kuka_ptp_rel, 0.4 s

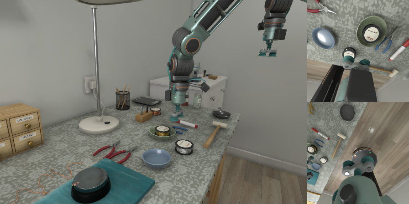R joints 129 -2 64 78 73 -44 -13, 532 2 331, 0 0 -100, 0 -100 0, 40. L joints 123 -4 -32 107 -31 -18 42, 500 375 104, 1 0 -100, 73 -69 1, 40. Torso joints 645. Camera -75 607 336, 93 -23 -28, -23 -97 4

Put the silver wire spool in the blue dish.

L: PTP_REL {A1 -0.36, A2 -2.78, A3 2.33, A4 6.48, A5 1.26, A6 6.27, A7 0.14}
